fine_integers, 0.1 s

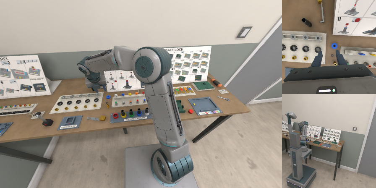R 507 366 105, 24 5 -97, 16 -99 -1, 44. Base. Head -7 46. Camera 3 141 562, 69 -8 -72, -11 -99 0
50728,36557,10459,-30791,-2386,-3731,4440,0,0,0,-1148,8082

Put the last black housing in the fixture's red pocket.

54909,40289,10318,-30516,-2915,-4816,4440,-4,4,2,-1138,8083
